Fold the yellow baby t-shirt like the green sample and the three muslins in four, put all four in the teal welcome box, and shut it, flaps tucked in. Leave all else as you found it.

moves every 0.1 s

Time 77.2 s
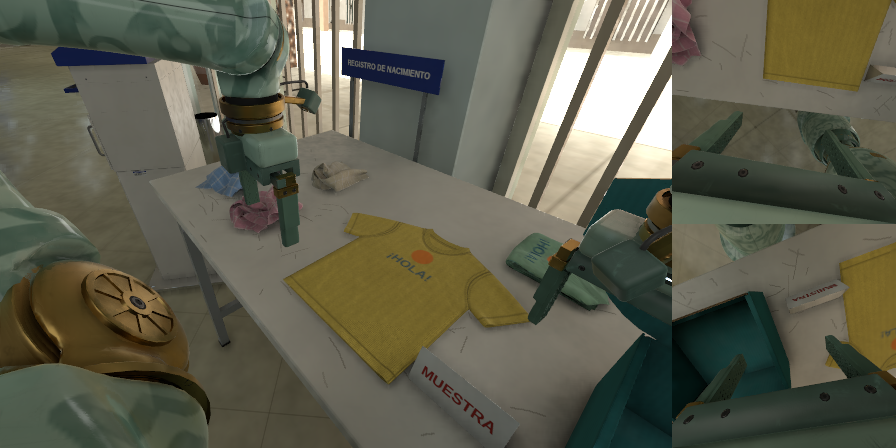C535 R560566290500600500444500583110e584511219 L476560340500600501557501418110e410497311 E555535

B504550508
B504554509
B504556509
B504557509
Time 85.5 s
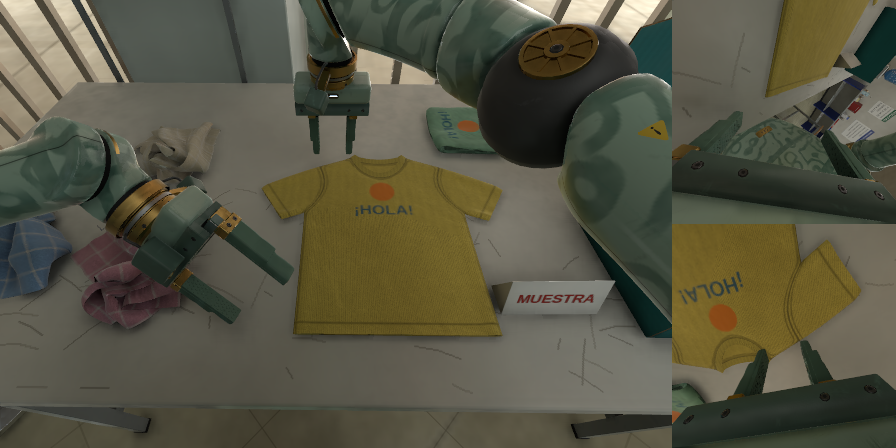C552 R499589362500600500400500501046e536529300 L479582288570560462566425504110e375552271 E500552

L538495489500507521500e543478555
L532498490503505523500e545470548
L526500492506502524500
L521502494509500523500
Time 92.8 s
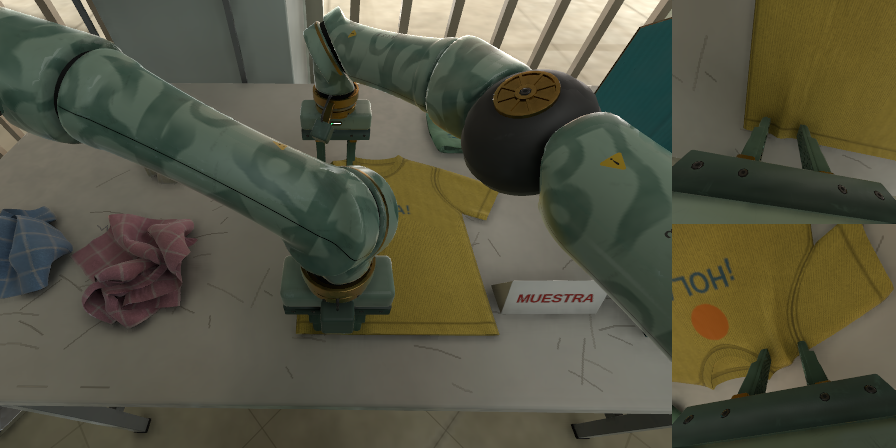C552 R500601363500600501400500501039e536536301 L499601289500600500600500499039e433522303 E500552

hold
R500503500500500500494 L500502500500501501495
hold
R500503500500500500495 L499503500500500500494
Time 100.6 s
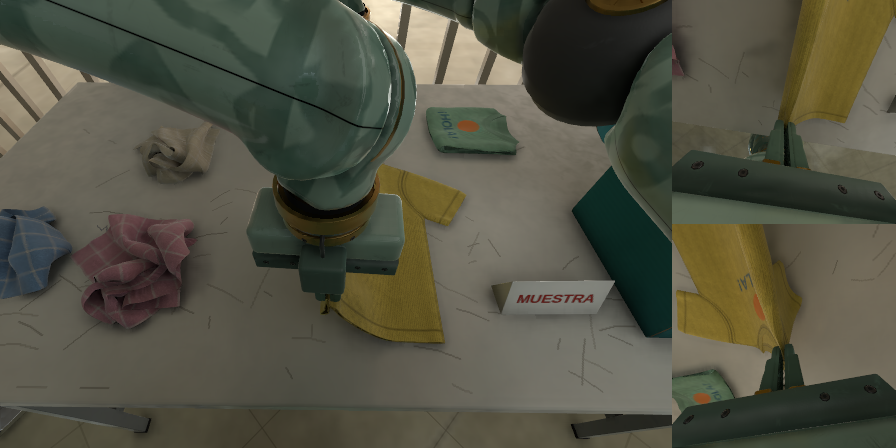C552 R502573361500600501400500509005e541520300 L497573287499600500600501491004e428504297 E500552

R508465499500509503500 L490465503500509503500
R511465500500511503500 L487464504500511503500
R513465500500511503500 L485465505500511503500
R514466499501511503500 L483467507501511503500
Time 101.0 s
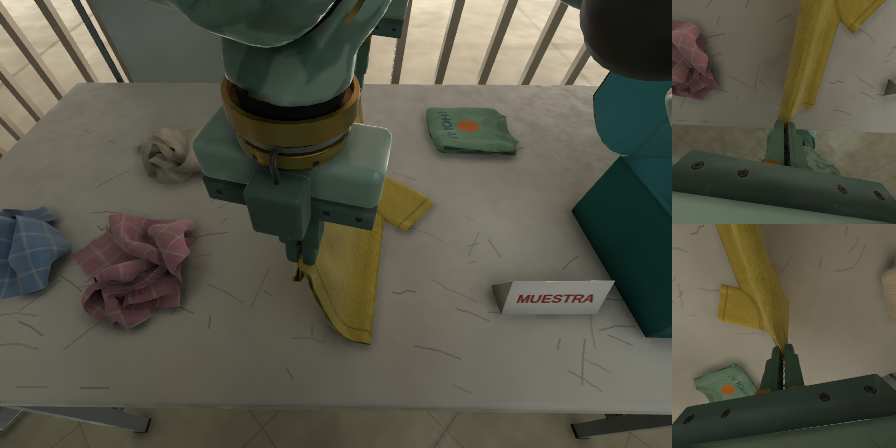C552 R507558362495600502403495524005e545512299 L491558289496600501597504476004e422496292 E500552

R515468500501511503500 L483469508501511504500
R515473500501511503500 L483473509501511504500
R513477500501511503500 L483478510501511504500
R512480500502511503500 L484481511502512504500
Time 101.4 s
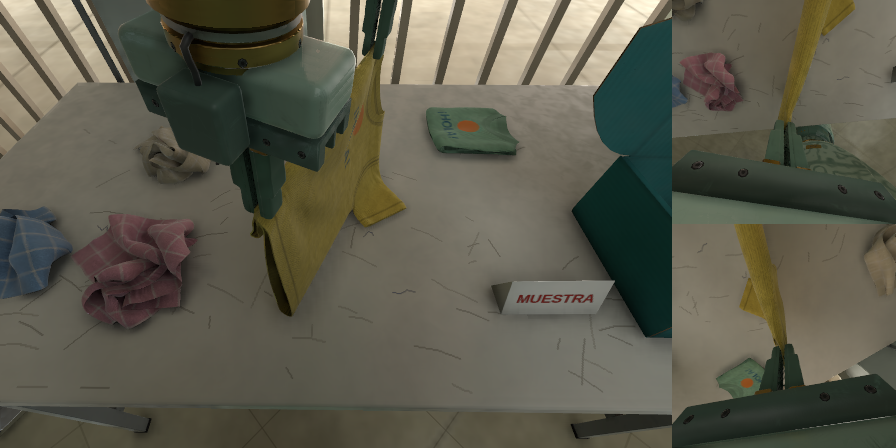C552 R513547362491599505409490540005e552505297 L483547294491600504591509460004e416492287 E500552

R511482501503512504500 L484483513503512504500
R511484501503512504500 L484484515504512505500
R511485501503512504500 L484485518504512505500e492502498
R511486501504512504500 L484486520504512505500
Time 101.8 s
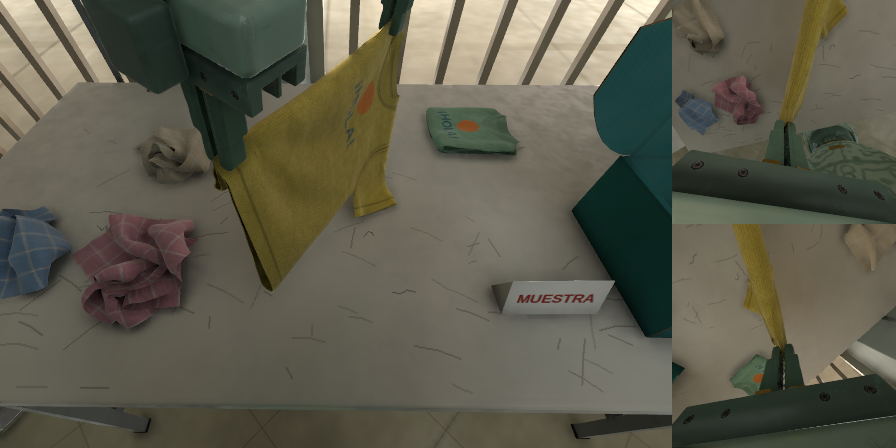C552 R518540362487598512419482556005e560500295 L476540301487598511581517444004e412491285 E500552

R511486502504512504500 L484487522504512505500
R511487502504512505500 L485487523504512504500
R510488502504512505500 L485488525504512504500
R510489503503512504500 L485489526504512505500
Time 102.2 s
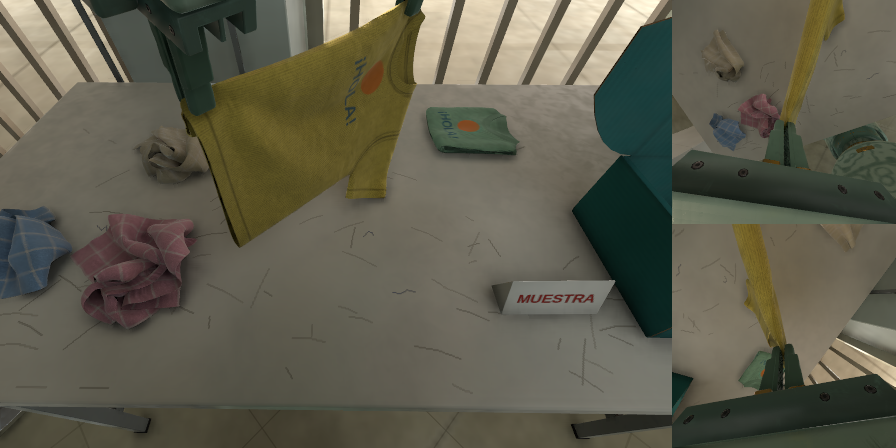C552 R523535363483596520432473568005e569497293 L469534312483597520568526432004e409493285 E500552

R510490503503512504500 L486491527504513505500
R508491502504512504500 L488491527504513504500e496504501
R507492503504512504500 L489492528505512504500e497505502
R506493503504512504500 L490493528505512504500e498509505
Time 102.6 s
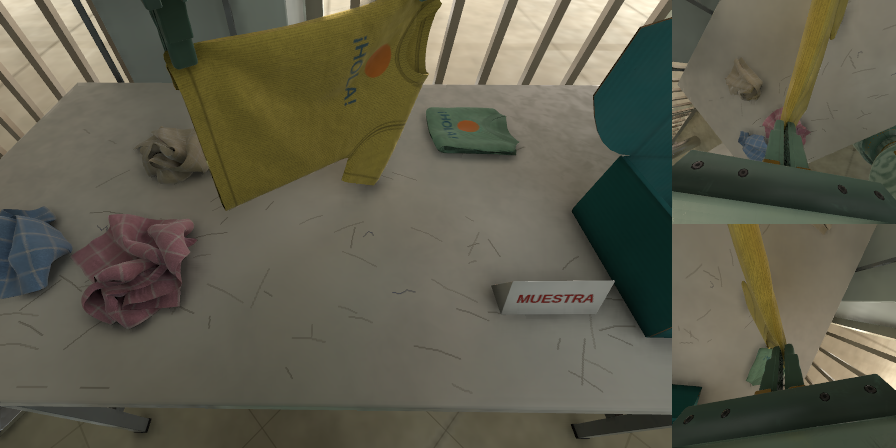C552 R526531365482594529447466578005e574496291 L464531324482594528552534422004e407495286 E500552

R505494504505512504500 L492495528505512504500e499510506
R505494505506511503500 L494495528506511503500e498511506
R505494504506510502500 L495495528507511502500e497514507
R504495505507510502500e506495495 L495495529508511502500e497519510
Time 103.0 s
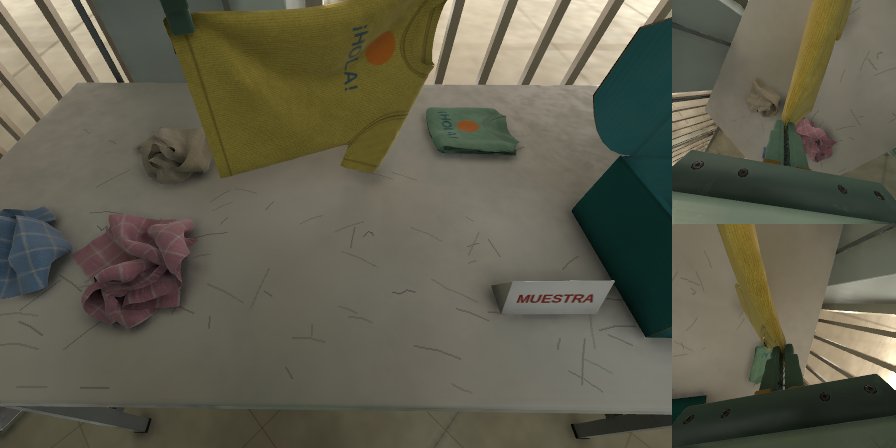C552 R528529367483590540462457582005e579494289 L461529337483591539537542417004e407500289 E500552

R503497507507510502500 L495496532508510502500
R503496508507510502500 L495496533508510501500
R504496508507511502500 L496496533508511501500
R503496509507511502500 L496496534508511502500
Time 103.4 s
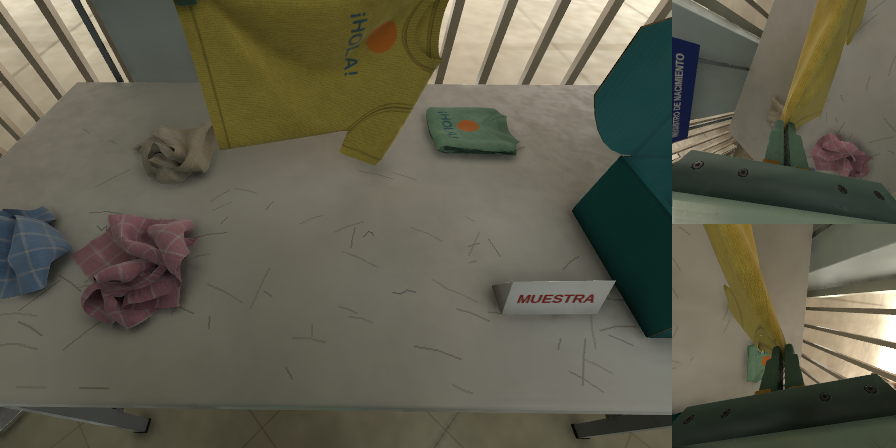C552 R530527371488585551477447582005e581493287 L458527352488586551523552418004e407510293 E500552

R503496510507510502500 L497496536508510502500
R502497510507510502500 L498496537508510501500
R502498510507510502500 L498497538508511501500
R501498511507510501500 L499497539508511502500
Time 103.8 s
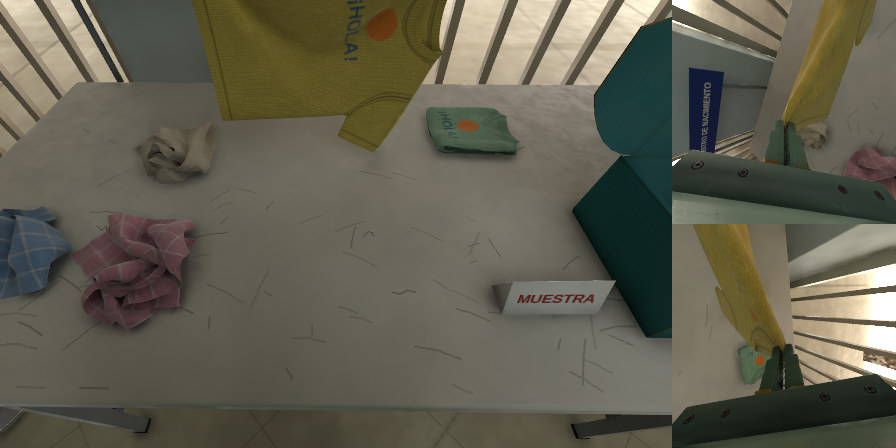C552 R531527376495579561491439579005e580493287 L457527368495580560509560420004e411520298 E500552

R501498511507510501500 L499497538508510502500
R501498509506508501500 L500498530507508501500
R500499505504505501500 L501498520506506500500
R500499502502503501500 L501498510504503500500
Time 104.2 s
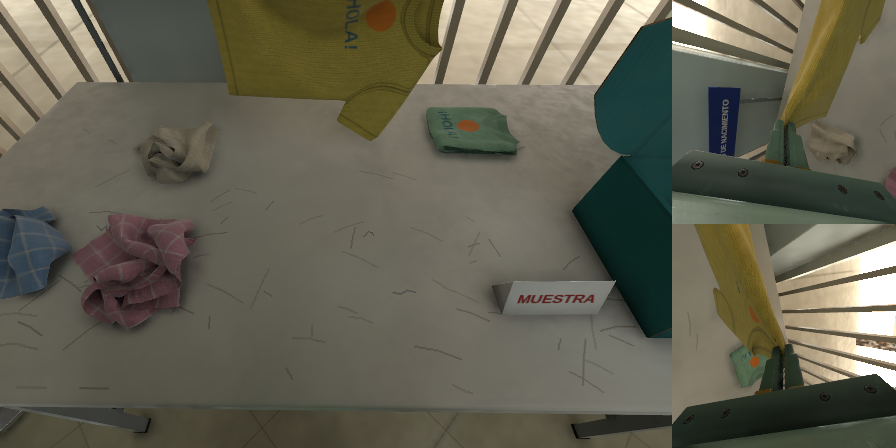C552 R531526379500574567500433574005e577493288 L456526380500575566499566425004e415525300 E500552

hold
hold
hold
hold
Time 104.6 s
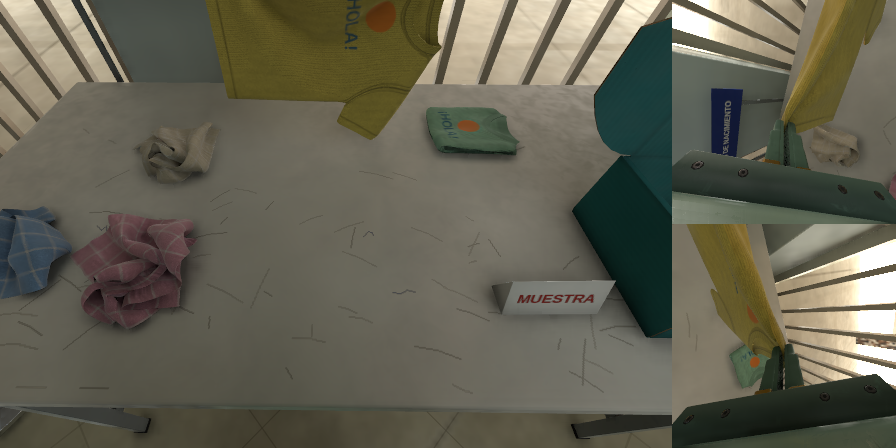C552 R531526379501574567501433574005e577493288 L456526380500575567499567425004e415526300 E500552

hold
L501499499
hold
hold
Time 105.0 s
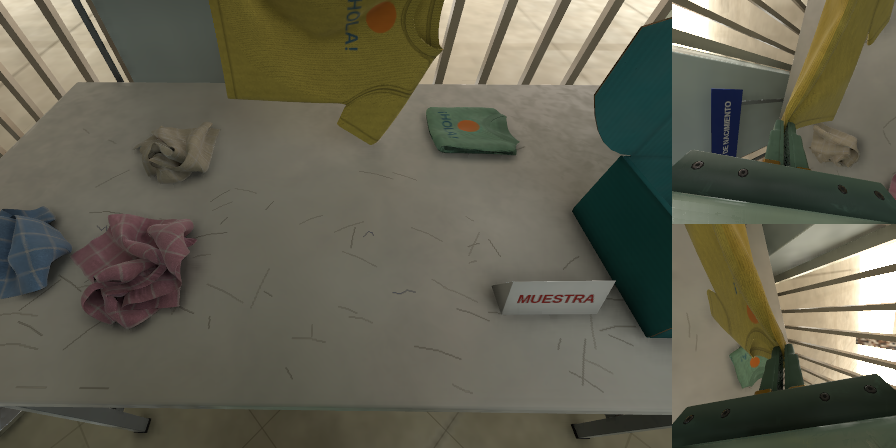C552 R531526379500574567501433574005e577493288 L457526380500575567499567425004e415526300 E500552

hold
hold
hold
hold
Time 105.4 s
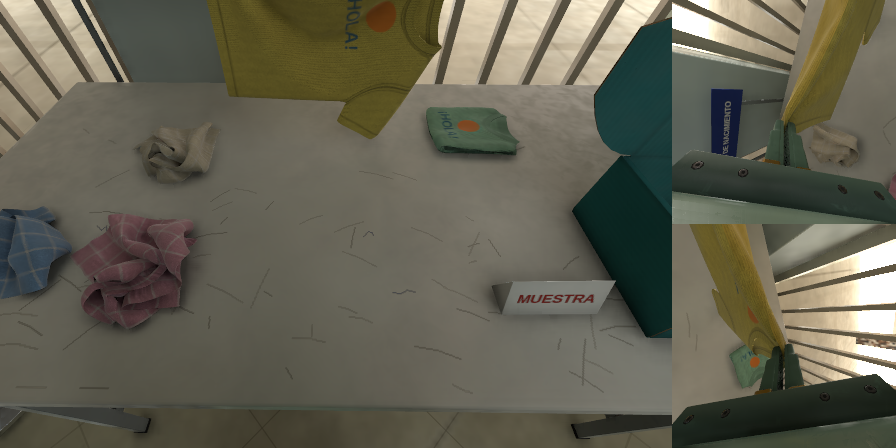C552 R531526379500574567501433574005e577493288 L457526380501575567499567425004e415526300 E500552

hold
hold
hold
hold
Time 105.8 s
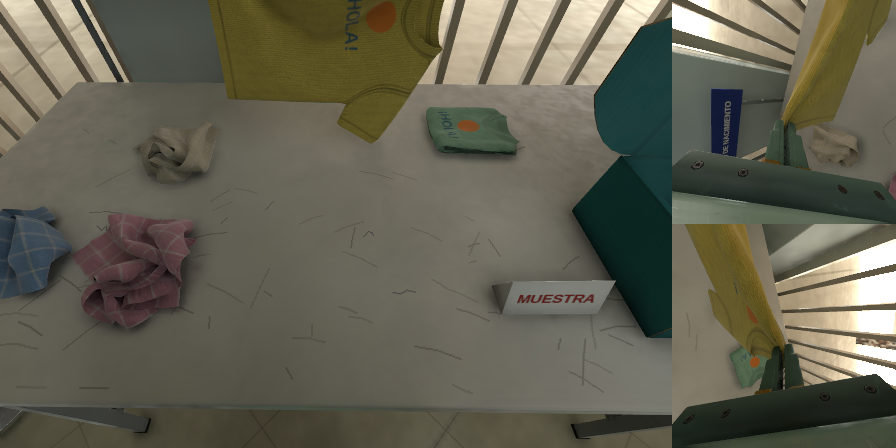C552 R531526379500574567501433574005e577493288 L457526380501575567499567425004e415526300 E500552

hold
hold
hold
hold
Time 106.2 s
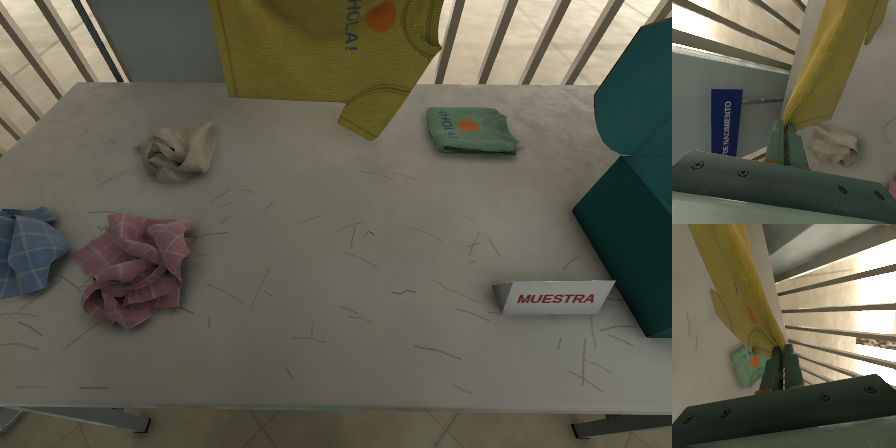C552 R531526379500574567501433574005e577493288 L457526380501575567499567425004e415526300 E500552

R500504495 L500504494
R500510490 L500510489
R501515485 L500516485
R501519482 L500519481
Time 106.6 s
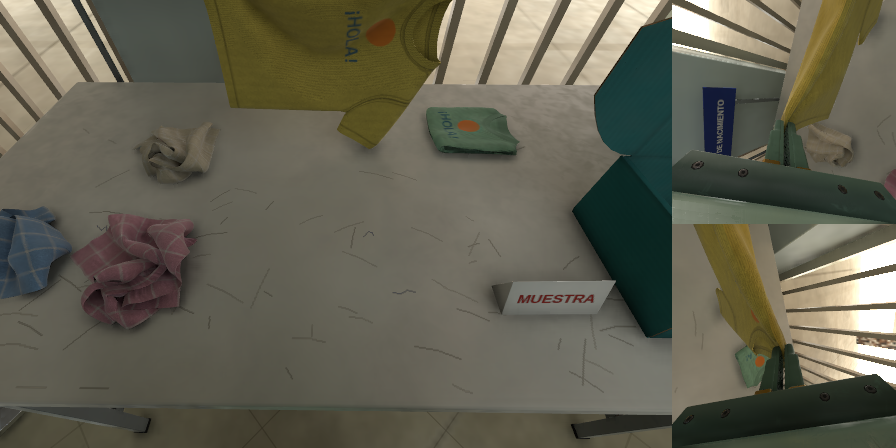C552 R531532375501574567501433574005e581493287 L457532375500574567499567426004e411529299 E500552

R500520480 L500521479
R499520479 L500521479e486516495
R500520479499500500500 L499522479498501500500
R501520480498500500500 L500522480497500500500
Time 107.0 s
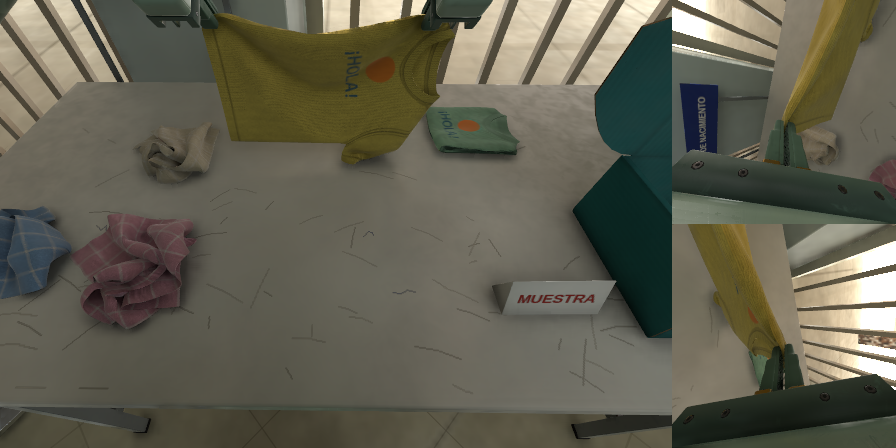C552 R531541366500575567501433575005e586493285 L456541367501575566499566425004e404535297 E500552

R501520480497500500500 L500521479497500500500
R500521479497500500500 L500520479497500500500
R500520479497500500500 L499520479497500500500
R500520479 L499521479497500500500
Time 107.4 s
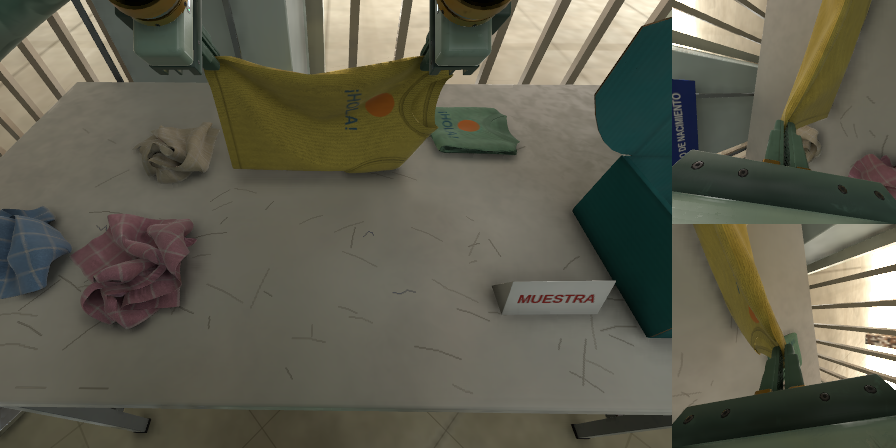C552 R531550357500577564501436577005e590495284 L456550358501577564499564423004e399539294 E500552

R500520479498500500500 L500520478497500500500
R500520478497500500500 L500520478497500500500
R500520478497500500500e502500499 L500520479
R500520479497500500500 L500520479498500500500
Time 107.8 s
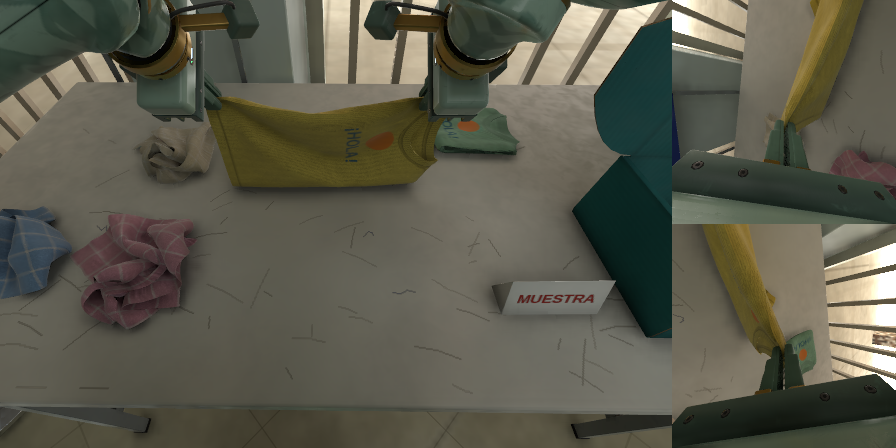C552 R531560348500579561501439579005e592496284 L456559349501579562499562421004e394542291 E500552

R500519479 L499520478497500500500
R501520478498500500500 L500520478497500500500
R500520478497500500500 L500520479497500500500
R500520478497500500500 L500520479497501500500
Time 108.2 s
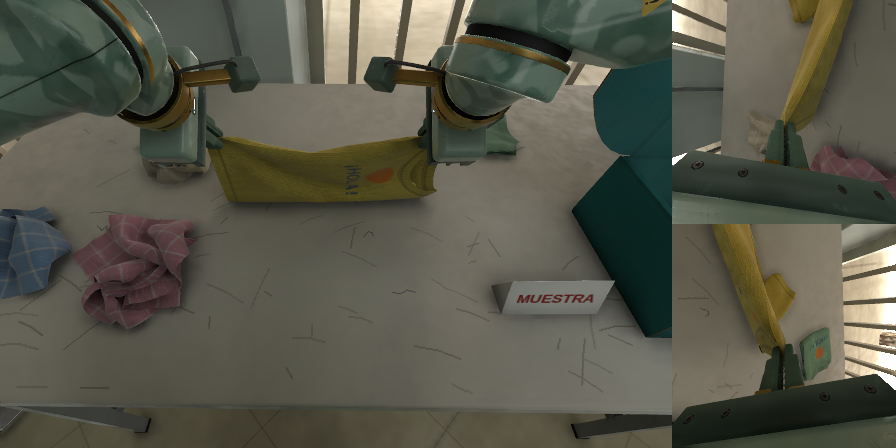C552 R531569339500581558501442581005e594498284 L456568340501581558499558419004e391545288 E500552

R500520479497500500500 L499520478496501500500
R500520479496500500500 L499520478496500500500
R500520478496500500500 L500520479496500500500
R500520478497500500500 L500520479496500500500
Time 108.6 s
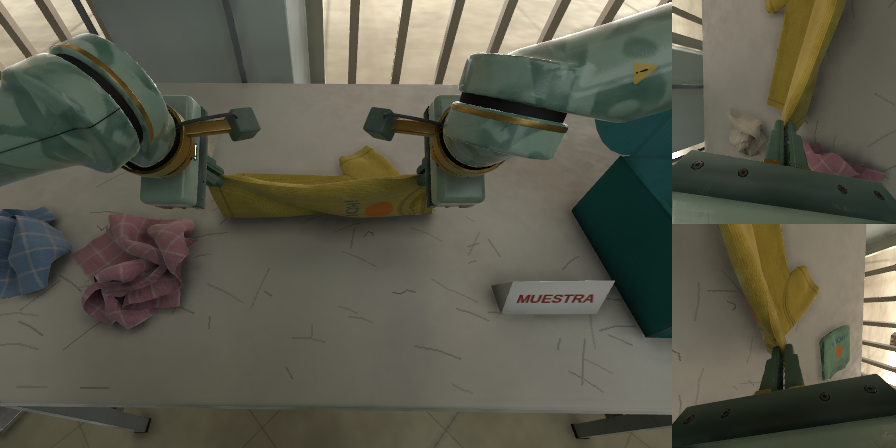C552 R531578329500584554501446584005e594501286 L456577330501584554499554416004e388548285 E500552

R500520479496500500500 L500520478496500501500e498510496
R500520479496500500500 L500520478496500501500
R500519478496500500500 L500519478496500500500
R500519477496500500500 L499518478496500500500
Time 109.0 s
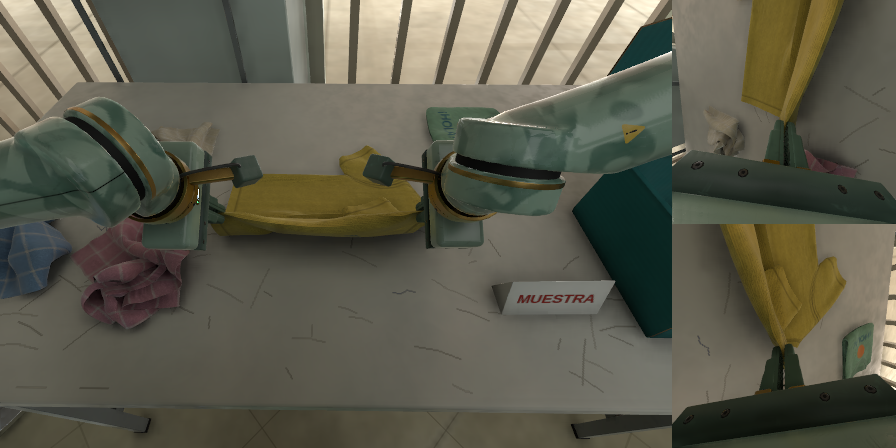C552 R531586320500587549501451587005e594504288 L456586321501587549499549413004e386552283 E500552

R500518477496500500500 L499518477496500500500
R500518477496500500500 L500518477496500500500
R500517477497500500500 L500517477496500500500
R500516477497500500500e493506506 L500516477496500500500
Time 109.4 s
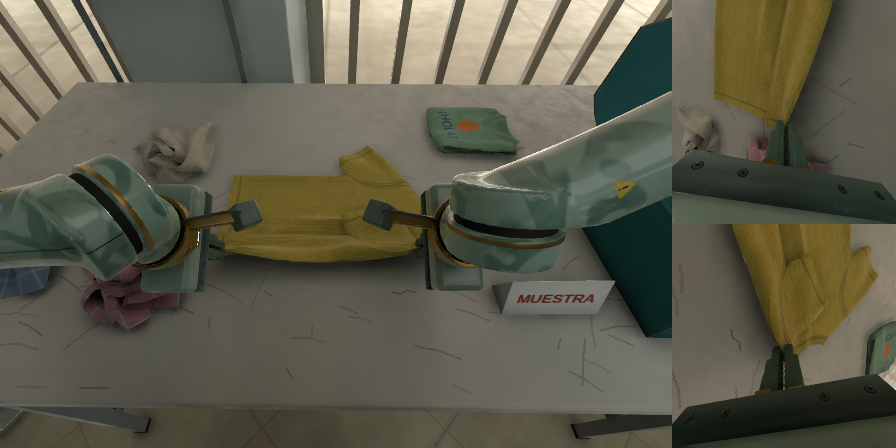C552 R530594310500589545501455589005e593508290 L456594311501589545499545411004e385555280 E500552

R500513481497500500500 L500513481497500500500
R500509487497500500500 L500509487
R500504493 L500504494499500500500
hold
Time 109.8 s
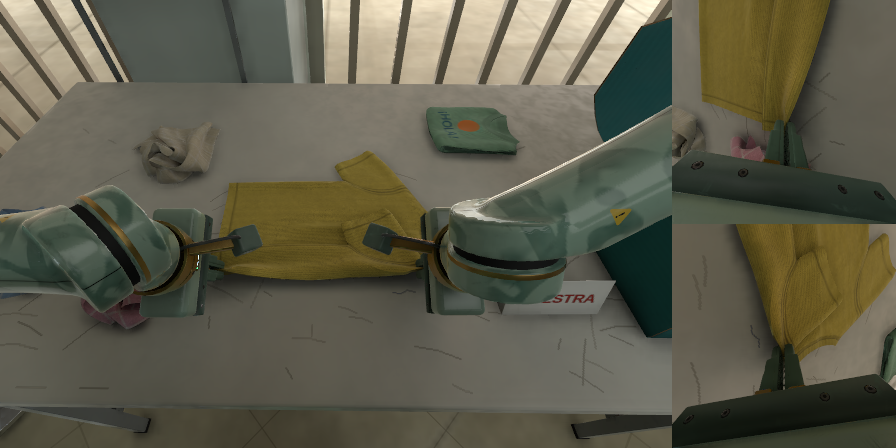C552 R530597306500591542501458591005e591510292 L456597306501590543499543410004e384557279 E500552

hold
hold
R501499500500500500504 L500499499500500500510
L500499499500500500505
R500499499500500500512 L500499500500500500516
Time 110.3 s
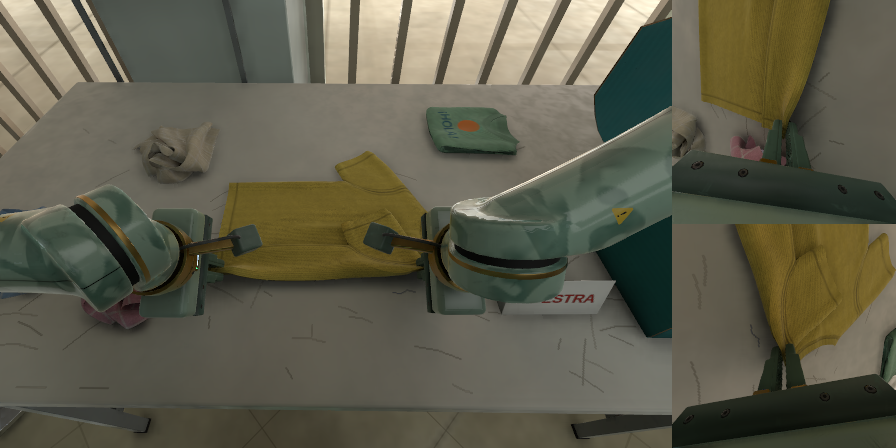C552 R531597306500591542501458591018e591510292 L456597306501591543499543410008e384557279 E500552

L500499500
R500496500501500499506 L500496500500500500515
R500491500 L501490500
R500484499500500500503 L501490501
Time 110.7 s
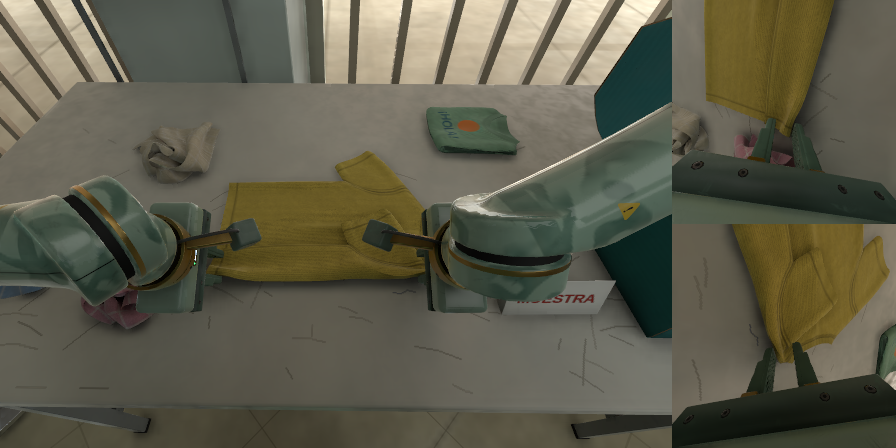C552 R531595306501590543501457590028e591508291 L456595307501591542499542409024e384556280 E500552

R500477500 L500495500
R500479500
R500490500
R500498500 L500500500499500500503
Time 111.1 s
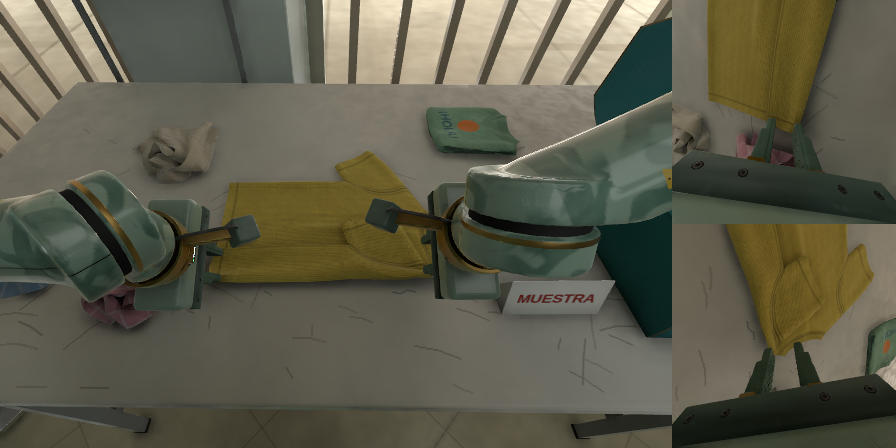C552 R531588306501591542501458591028e593504288 L456594307501591542499542409024e384555280 E500552

hold
hold
L500499499
hold
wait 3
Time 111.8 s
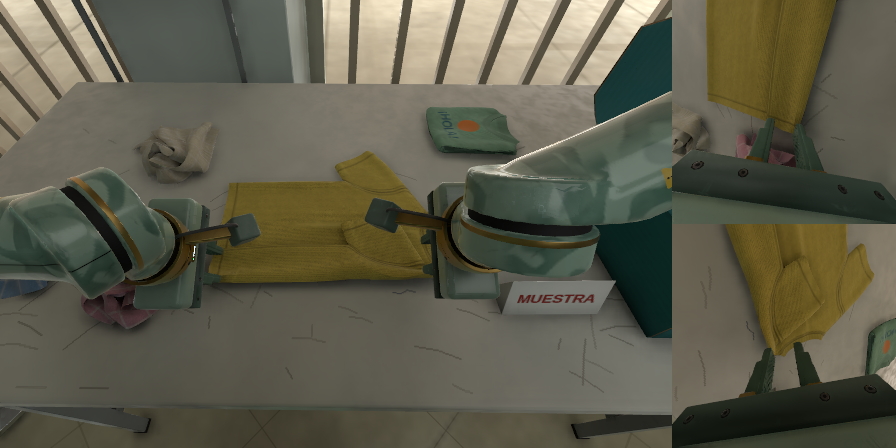C552 R531588306501591542501458591028e593504288 L456594307501591542499542409027e384555280 E500552

R498495505497500500505 L500494502497500501500
R496490511493500500500 L499489506493500501500
R494488518490500500500 L499487512489500501500
R492489524489500500500 L499486516487500500500
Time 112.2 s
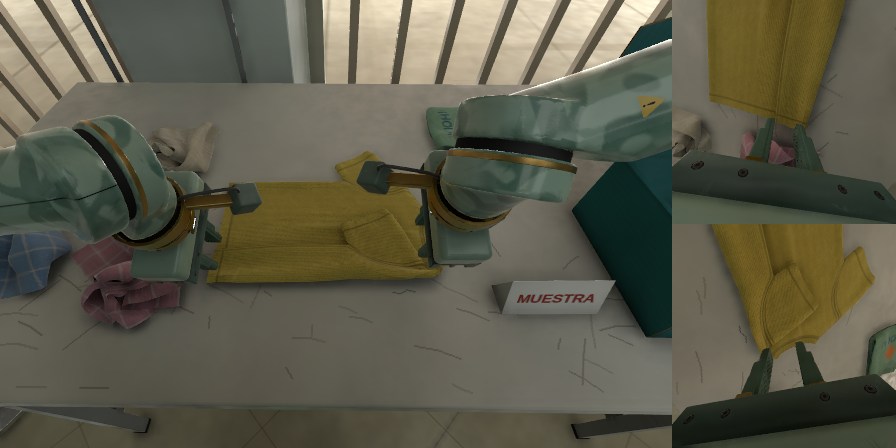C552 R528584312501595532501468595033e594503287 L456590311500595530499530405027e385550283 E500552

R490493530490500500500 L499487520488500500500
R488496533491500501500 L498491523490500500500
R487498536492500500500 L498493527492500500500
R487499539493500500503 L498494529493500500500
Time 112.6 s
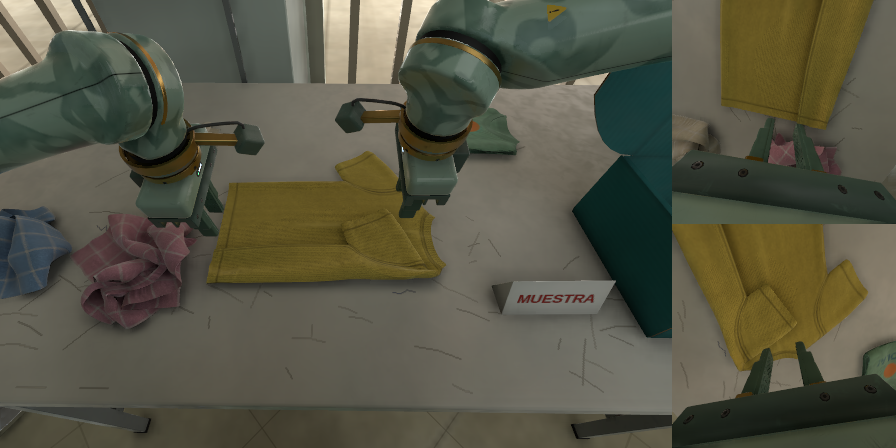C552 R523583327501598518501482598033e588505291 L455586321500599515499515401027e389546286 E500552

R487499540493500500500 L498496528493500500500e514501510
R488500539493500500500 L499497527493500500500
R488502537494500500500 L499500526495500500500
R489505536496500500500 L499503526498500500500
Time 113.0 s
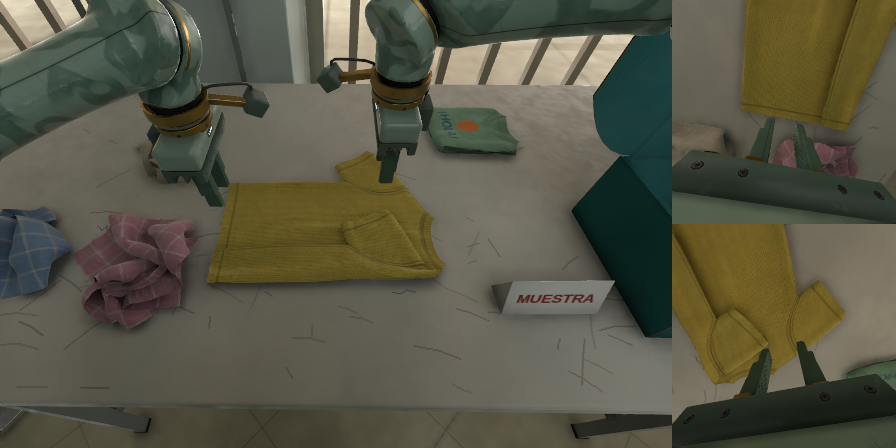C552 R518584344500600507501493600036e575511298 L454586333500600505499505400027e395546291 E500552

R490509535497500500500 L499507525499500500500
R490514535497500500500 L500509524499500500500
R491518536497500500500 L500512524498500501500
R492519534498501500500 L499515523
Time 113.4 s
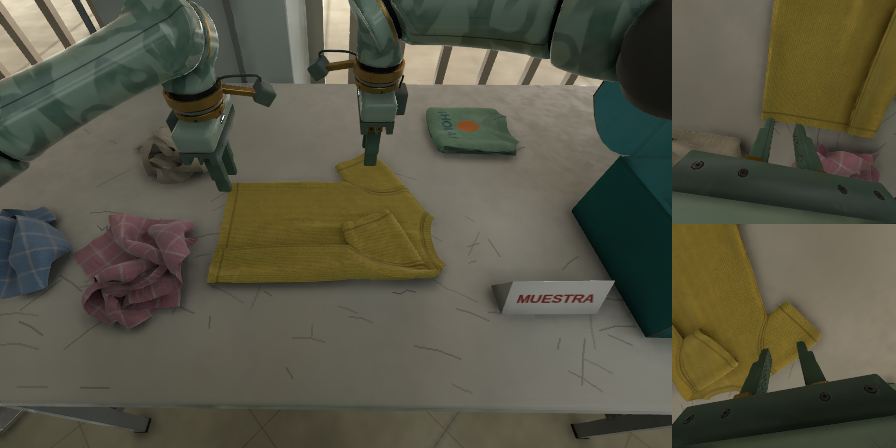C552 R514590360500600501501499600036e559521302 L454591344500600501498501400027e402549295 E500552

R494516527499501500500 L500513518499500500500
R496511518499500499500 L500509511
R498506509 L500504505
R499502502
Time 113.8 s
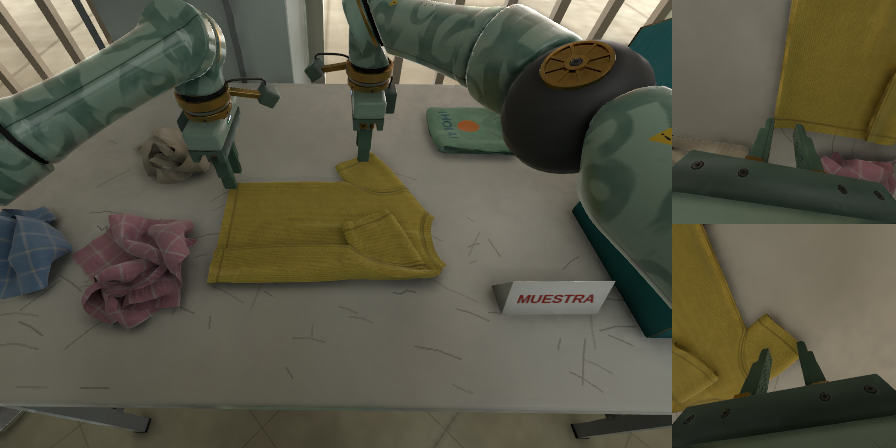C552 R513594367500600499501501600036e543532302 L454594349500600500498500400027e406551296 E500552

R500500500501500500500
hold
hold
R501502499 L500502499
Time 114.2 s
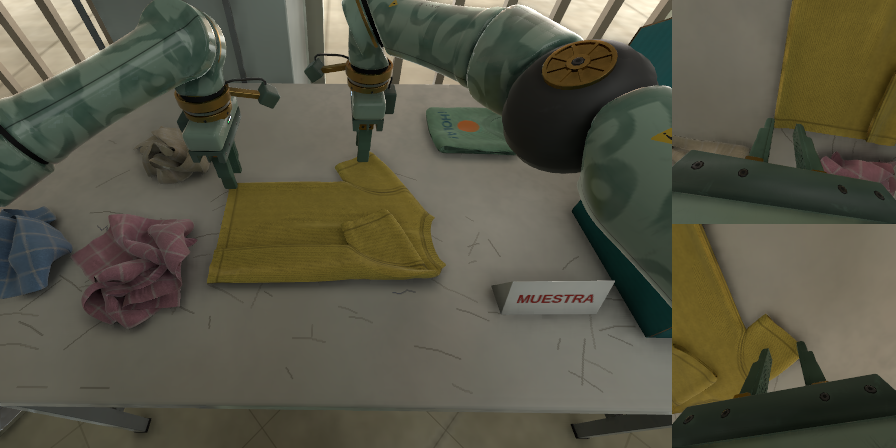C552 R512594367500600500501500600036e543532302 L454594349500600500498500400027e406551296 E500552

R502504499 L500504499
R502506500 L501507499500499500500
R502508500 L501509499
R502509500501500500500 L500510498
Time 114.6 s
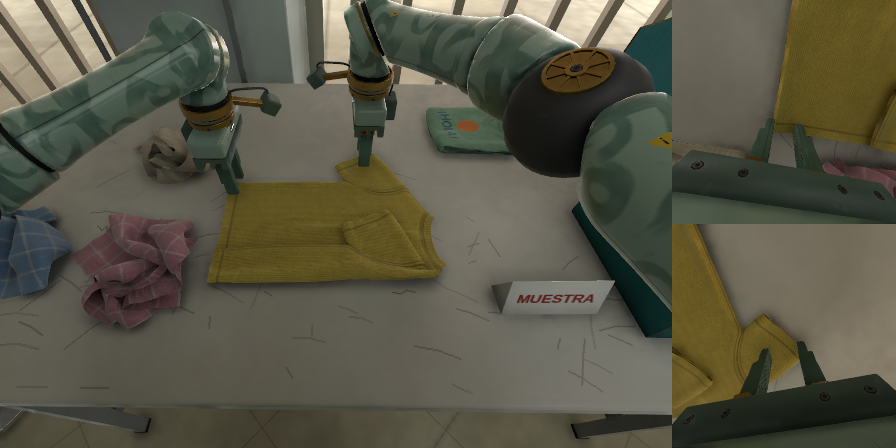C552 R513598367500600500501500600036e544534302 L454598348500600500499500400027e406553296 E500552

R502509499 L500508498
R502507499 L500506499
R501504500 L500505499
R500502500
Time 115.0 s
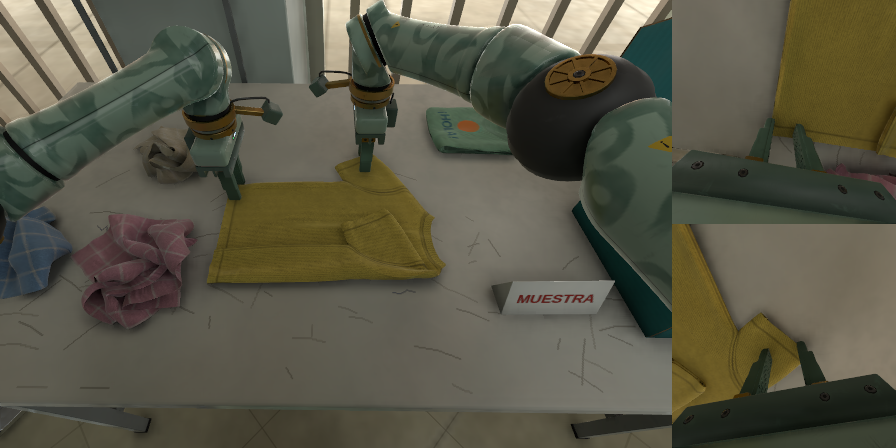C552 R514601367500600500501500600036e545535302 L454601348500600500499500400027e406555295 E500552

R500500499500500499497
hold
hold
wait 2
R500500500 L500500500
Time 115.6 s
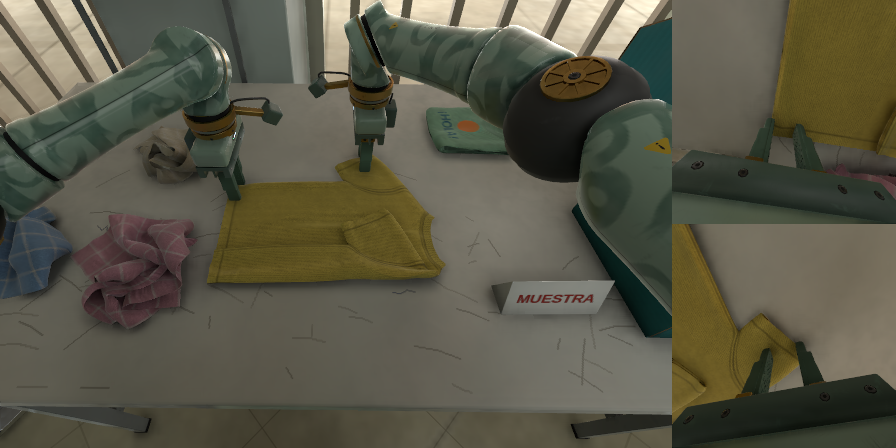C552 R514601367500600500501500600033e545535302 L454601348500600500499500400027e406555295 E500552

R500501500500500500503 L500502500
R500502499 L500503499
R500502499500500500497 L500503499
L500503500
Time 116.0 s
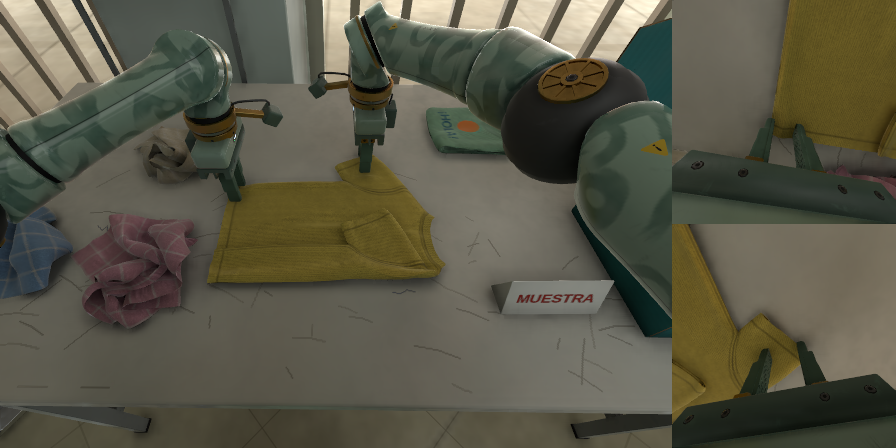C552 R514601367500600501501499600036e544535303 L454602348500600501499501400027e406556295 E500552

R500503500
R500503500500500500509 L500504499
hold
R500503499500500500504 L500503499500500500497
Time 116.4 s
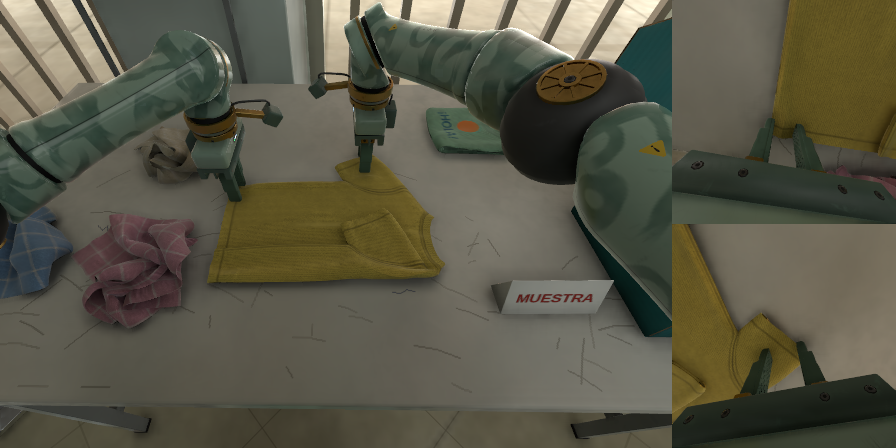C552 R514601368500600501501499600035e544536303 L454602348500600501499501400027e406556295 E500552

R500503498
R501503498500500500505 L500503498500500500496
R500503497
R500503497500500500497 L500503498500500500497
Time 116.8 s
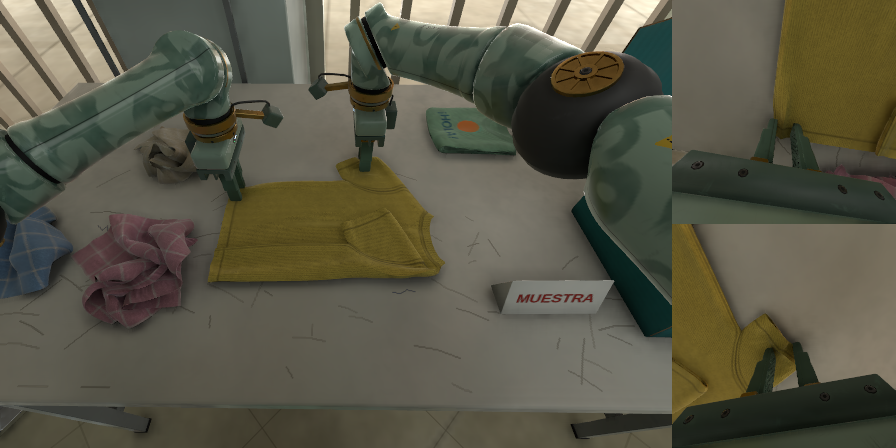C552 R514601367500600501501499600025e546534303 L454602348500600500499500400020e406556295 E500552

R500503497 L500503497
R500503497499500500495 L500503498500500500497
R500503497 L500503497
R500503497500500500497 L500504498500500500497
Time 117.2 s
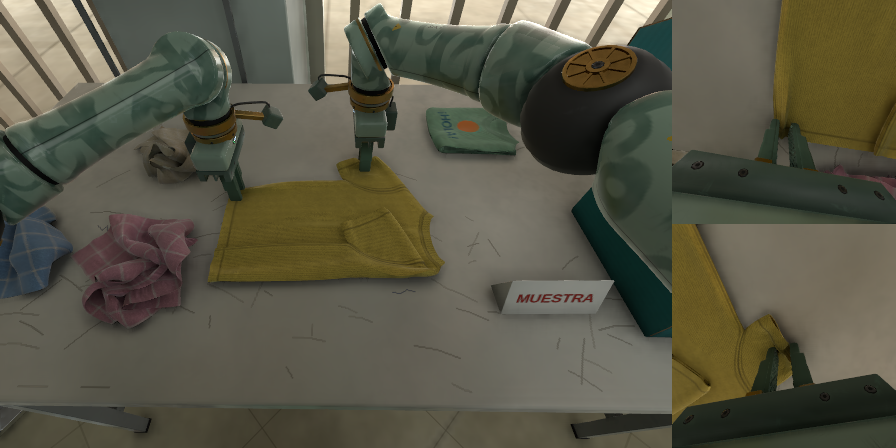C552 R514601366500600501501499600018e548534303 L454602347500600501499501400014e405556295 E500552

R500503496 L500504497
R500504497499500500495 L500503497500500500497
R500504497
R500503497500500500497 L499504498499500500497
